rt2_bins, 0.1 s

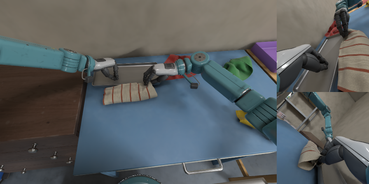R 536 -81 822, 0 61 -79, 4 79 61, 0, tips 13 40 125, 18 51 125, 4 48 126. L 604 60 801, 0 -26 -97, -67 72 -20, 0, tips 13 -41 124, 22 -50 125, 4 -49 125. Base. Head -6 54. Camera 178 -7 1261, 58 -6 -81, -10 -99 0

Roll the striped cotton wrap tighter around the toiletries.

0 129 129 129 128 128 128 254 128 128 128 128 128 128 128 128 128 128 128 128 128 128 128 255 128 128 128 128 128 128 128 128 128 128 128 128 128 128
